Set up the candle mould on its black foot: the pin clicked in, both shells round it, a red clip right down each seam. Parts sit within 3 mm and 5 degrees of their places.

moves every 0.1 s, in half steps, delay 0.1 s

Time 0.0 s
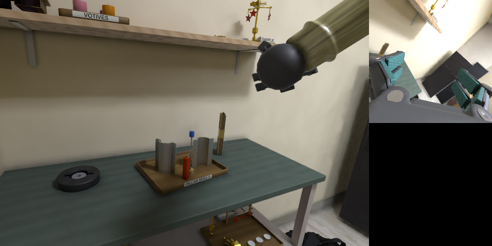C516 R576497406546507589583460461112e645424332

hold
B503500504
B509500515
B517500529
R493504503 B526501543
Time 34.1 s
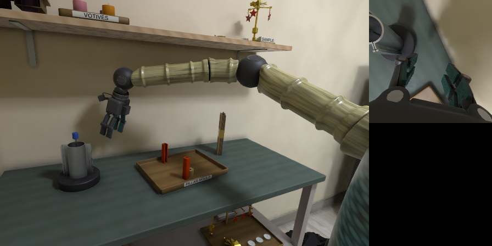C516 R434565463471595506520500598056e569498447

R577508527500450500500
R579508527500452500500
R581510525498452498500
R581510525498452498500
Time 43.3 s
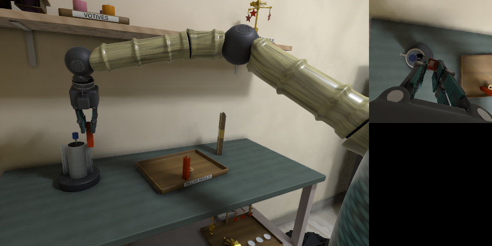C516 R420551429490595529596502527020e544478418

hold
R500502500
R500502500498500500517
hold
R500500500
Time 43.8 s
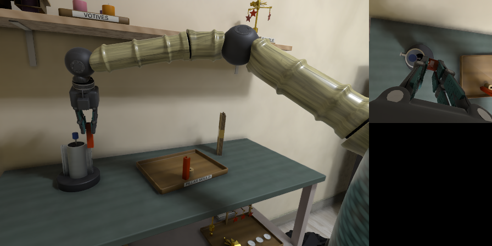C516 R420551429490595528596502527034e544479419

R500496498
hold
R500490498502500500500
R501484496504500501500
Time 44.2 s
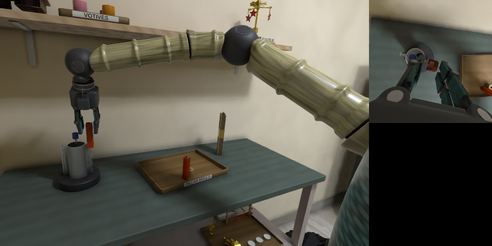C516 R420551429490595528596502527037e544478418

R501476492506500499500
R503472492507498497500
R503474494505492497500
R502480498505480493500
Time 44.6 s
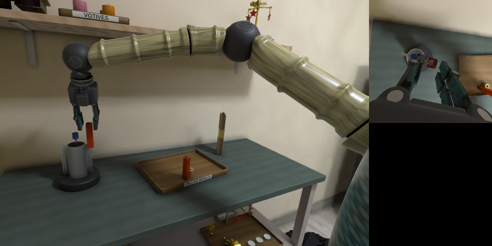C516 R421545428491594532596500528037e545475416

R506488503507460485500
R509492506506438479463
R513496510506422473500
R514498516509410469500
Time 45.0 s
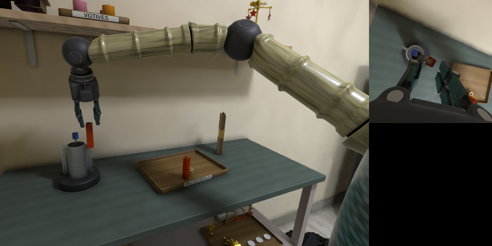C516 R422543429491594533579487560031e547476419

R513498520509406467500
R511498520509406467500
R509500520509414469500
R505500519508424475500
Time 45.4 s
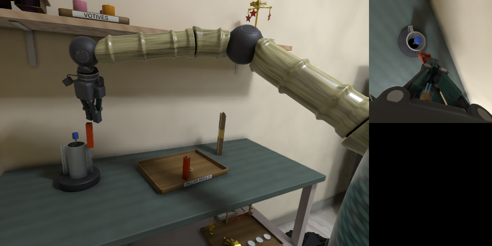C516 R425543433491594533517469593000e549479423

R502500514505442481500
R503500509504460487500
R501500504503480492500
hold
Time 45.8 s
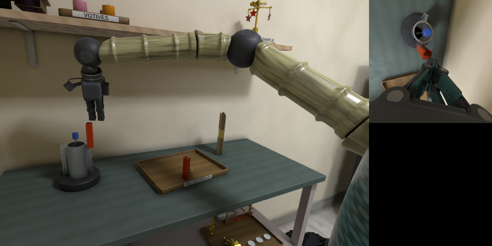C516 R426543436490594533476466591000e550480425

hold
R500512498500500500500
R503522496
R502534498
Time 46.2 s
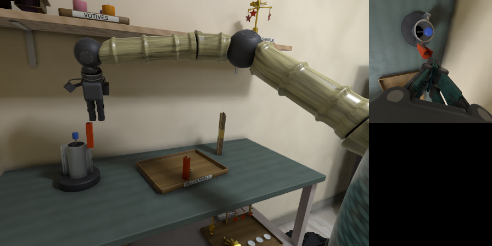C516 R426544436490594533475466591000e550481426

R500542502498500498500
R498558502
R498570502
R500576500
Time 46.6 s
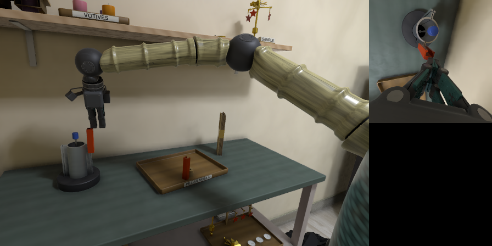C516 R426553436491594532475466591000e549485428

R500576498
R500572500
R500566500
R500556500
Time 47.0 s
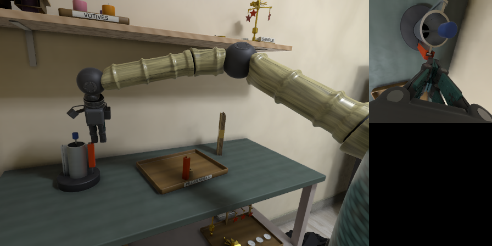C516 R426568436491594532475466591000e548491429

R500542502
R500526502
hold
hold
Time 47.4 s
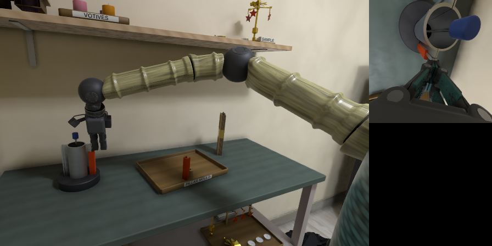C516 R426572436490594533476466591000e548492430

R500508500
R502492498
R510486500
R520482501500500500500
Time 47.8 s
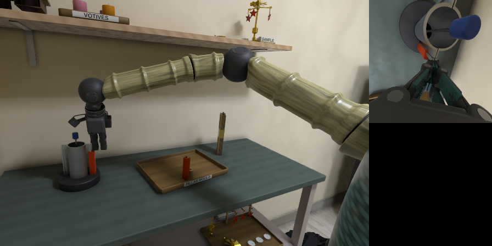C516 R426571436491594532475467591000e548491430

R538488504498506502500
R554494505495512503500
R576500506491520505500
R594500505489526504500
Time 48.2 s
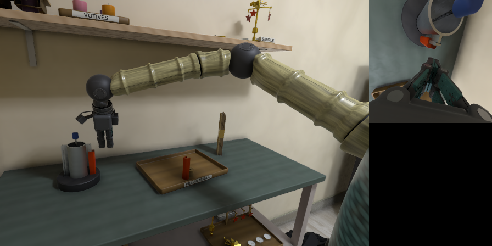C516 R436569437491595531482468593000e559487436

R603500505487530506500
R603502501487530508540
R601506500486532510540
R599506500486534510540
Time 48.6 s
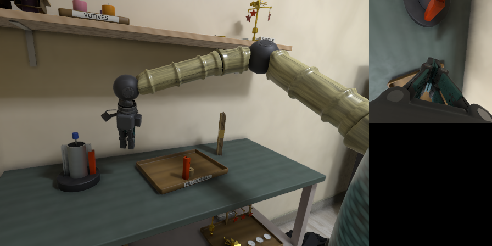C516 R458570437490597524504476597012e579483446

R599504502488534510521
R599504500488534512500
R601504500490534513500
R601504500490534513500
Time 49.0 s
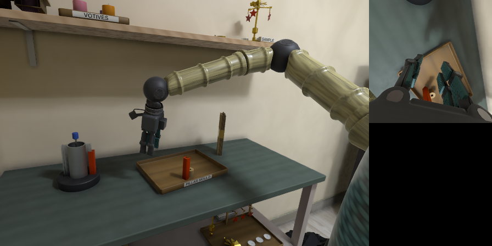C516 R479571437486597519530486594045e602482452

R599502500492532513500
R599504500494532513500
R595504499494528511500
R585502500494524509500
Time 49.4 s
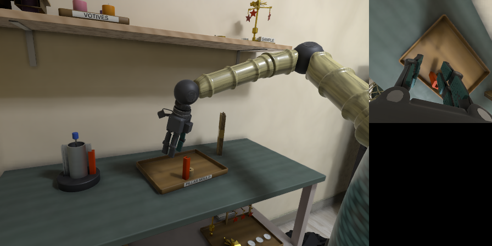C516 R501572437480596518553495585045e627484455

R565502500497518508500
R540502501499512504500
R518502499500506500500
hold
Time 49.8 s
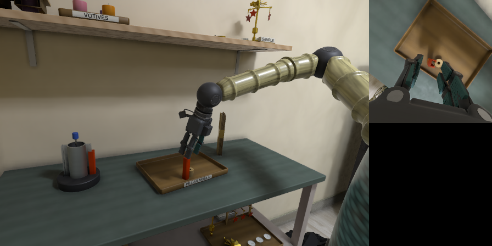C516 R514573437477595519563500578045e638486456

hold
R500522500500502500500
R500546500498502500489
R498554500
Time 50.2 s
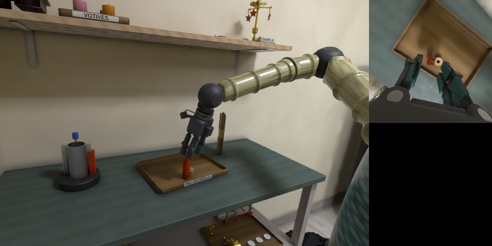C516 R514576437477596519564500577045e637487457

R496546501e486522510
R498526500
R500508500
hold
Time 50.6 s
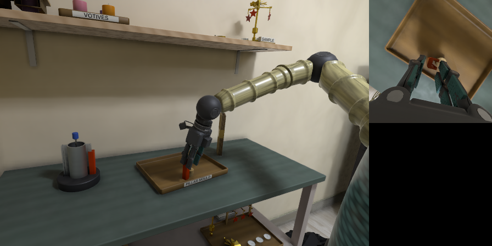C516 R514584437478596518564500577034e635490458

R500500498500500500475
hold
hold
R498498500
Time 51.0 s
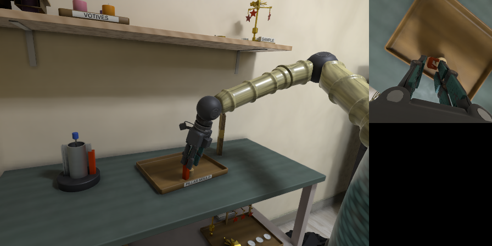C516 R514584437478596518564500577020e635490458

hold
hold
hold
R500482498
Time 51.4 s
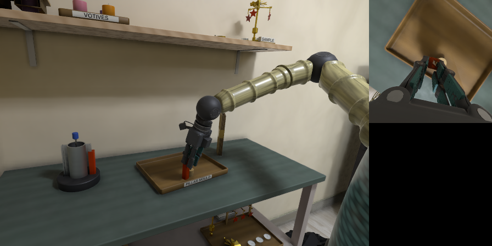C516 R513584437478596518564500577020e635490458

R498464498
R488452496502502500500
R473448494500504500500
R445450489500506500500
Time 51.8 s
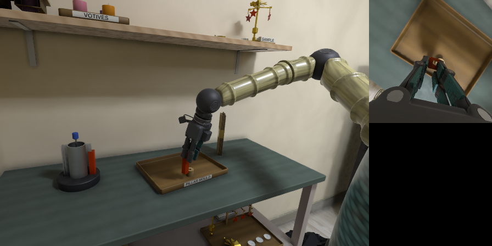C516 R511575437478596518565501576020e634486456

R420456483500508500500
R404464478500512500500
R401468476500514500500
R403468476502514500500e399476475
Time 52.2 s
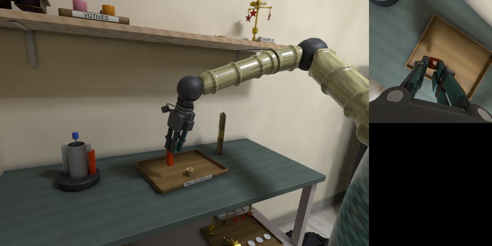C516 R492566433480596520571500570020e614478452

R402466478502514502500
R402470480500514502500
R400470480500514500500
R400468478502516500500
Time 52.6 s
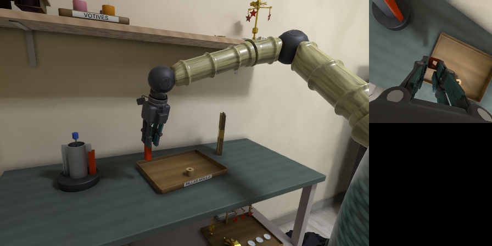C516 R470559429483596522578500562020e592474445

R400468478502518502500
R400468478502518502500
R402470480500518502500
R400472480502516502500
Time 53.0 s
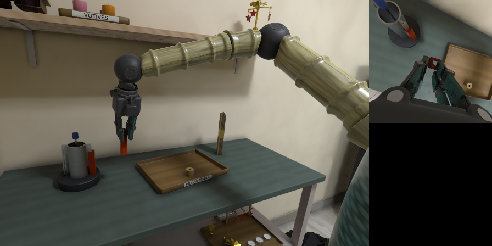C516 R448552424486596524586500551020e571472434

R400474478502516500500
R400476478502518500500
R398478479502516502500
R398484479502514502500
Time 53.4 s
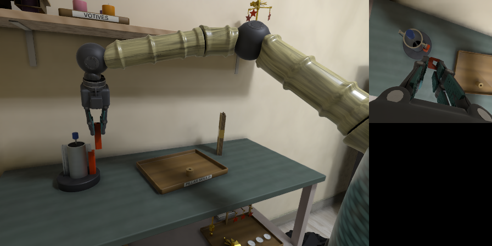C516 R426547420489596526592500539020e549475421

R398488479502514502500
R402494480502514502500
R408496481502512502500
R429500486502510502500
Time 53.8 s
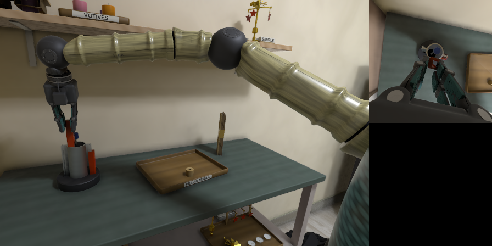C516 R405545416492596526596500530020e529485405

R455502493
R480500499502502500500
R496500501
hold
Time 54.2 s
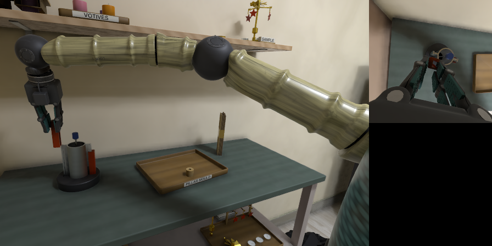C516 R398546415492596527596500527020e522490398

hold
R497502516
R493504531500502502500
R492506535
R495504532
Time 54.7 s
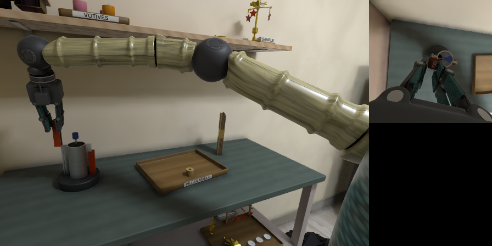C516 R397546419492596527597501526020e522492399

R497502518
R499500506502502500500
hold
hold
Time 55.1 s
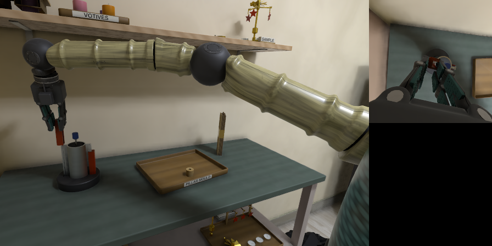C516 R397547423492596528597501525020e521493399

hold
R500504500
R500510498
R500514500
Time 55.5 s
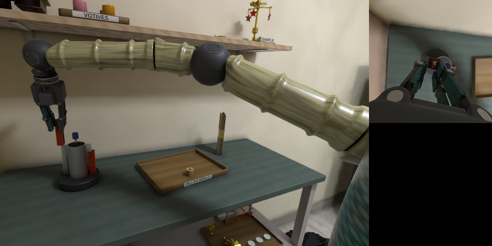C516 R397548422492596528597501525020e521493399

R500516500
R500520500
R500516500498498500500
hold
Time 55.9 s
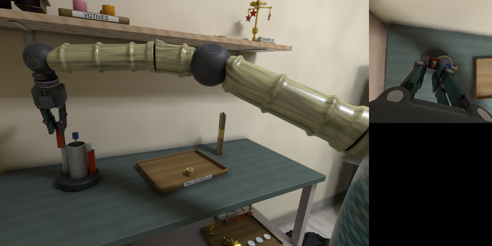C516 R397550422492595529597501525020e521494400

hold
hold
R498504500
R498500500498500498517
hold
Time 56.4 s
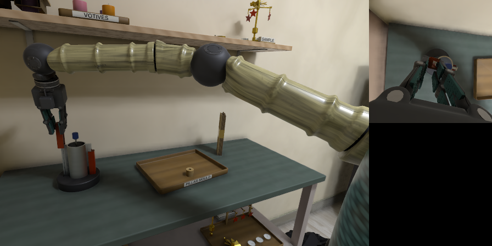C516 R397550423492596528597501526020e521495400

R500498498
hold
R502496500
R500492498504500503500
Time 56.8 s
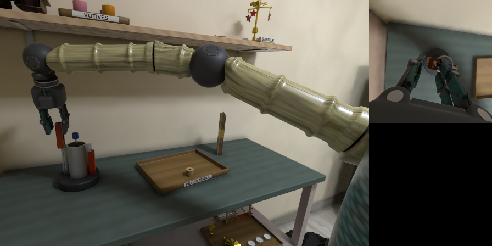C516 R397550422493596527597500526037e521495400

R501484496506500503500
R503474492508500501500
R504470490510502502500
R499474492507510505500
